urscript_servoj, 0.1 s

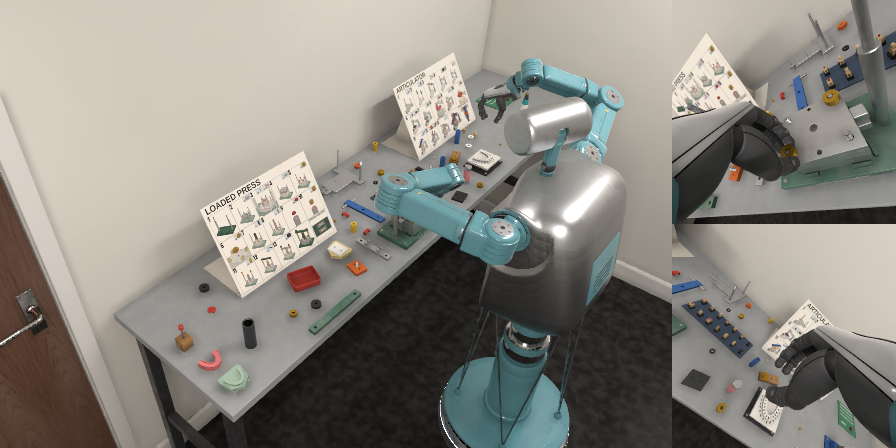R joints 134 81 -95 124 86 -85 43, 432 -351 297, 0 0 -100, 100 0 0, 29, tips 15 25 124, 23 69 125, 7 69 125. L joints 105 14 -107 115 59 -94 125, 454 41 88, 0 0 -100, -93 -37 0, 15, tips 16 -33 124, 24 -63 125, 6 -64 124. Torso joints 287. Base. Camera -399 1394 1388, 51 -57 -64, -75 -66 0
servoj([2.3366, 1.4104, -1.6535, 2.1591, 1.5091, -1.4846, 0.7496]) # right
rq_move(178) # right
set_thumb([0.015, 0.025, 0.124]) # right
set_index([0.023, 0.069, 0.125]) # right
set_middle([0.007, 0.069, 0.125]) # right
servoj([1.8283, 0.2386, -1.8639, 2.0021, 1.0228, -1.6459, 2.1893]) # left
rq_move(215) # left
set_thumb([0.016, -0.033, 0.124]) # left
set_index([0.024, -0.063, 0.125]) # left
set_middle([0.006, -0.064, 0.124]) # left
set_torso([0.287])
set_base([0.000, 0.000, 0.0000])

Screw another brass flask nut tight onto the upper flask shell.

servoj([2.3314, 1.4109, -1.6578, 2.1597, 1.5046, -1.4784, 0.7504]) # right
servoj([1.8702, 0.3844, -1.9285, 2.1135, 0.8834, -1.3516, 1.8379]) # left
rq_move(255) # left
set_thumb([0.017, -0.051, 0.118]) # left
set_index([0.023, -0.054, 0.123]) # left
set_middle([0.006, -0.055, 0.121]) # left
set_torso([0.289])
set_base([0.000, 0.000, -0.0001])
